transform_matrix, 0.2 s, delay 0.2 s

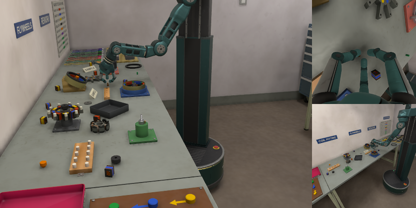R 321 -445 820, -46 -30 -84, -83 49 28, 19, tips 0 -18 153, 16 9 152, -16 9 152. Base. Camera 1907 550 1321, -87 -36 -34, -38 93 -2
matrix: -0.324 -0.828 -0.458 0.321 -0.818 0.488 -0.304 -0.445 0.475 0.277 -0.835 0.820; gripper: 0.019; thumb: 0.000 -0.018 0.153; index: 0.016 0.009 0.152; middle: -0.016 0.009 0.152
base: 0.000 0.000 0.000

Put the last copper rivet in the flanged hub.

matrix: -0.174 -0.794 -0.583 0.325 -0.758 0.486 -0.436 -0.442 0.629 0.366 -0.686 0.809
